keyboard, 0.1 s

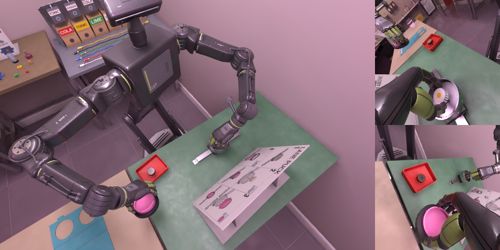R -219 731 145, 9 95 -29, 49 21 85, 73, tips 15 4 124, 21 90 126, 4 94 125, -12 90 122, -27 89 109. L 104 802 426, -2 100 -1, 89 2 45, 30, tips 15 -24 124, 23 -69 125, 6 -69 125, -10 -43 56, -22 -41 51. Base. Camera 870, -5 83 55, 100 6 0

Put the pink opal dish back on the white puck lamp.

R> x15 L> r1 x1 thumb -1 6 1 index 0 -3 1 middle 0 -3 1
